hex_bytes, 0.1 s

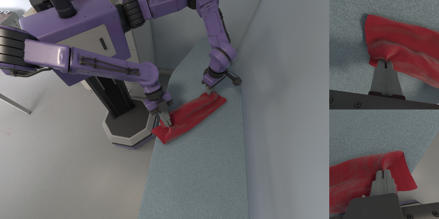R -13 564 252, 31 82 -48, -85 0 -53, 2. L 186 582 417, 0 100 0, -77 0 -64, 2. Camera 1512, -4 87 48, 100 4 0

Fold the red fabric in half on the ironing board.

800800800800800800F43800800800800800800F56
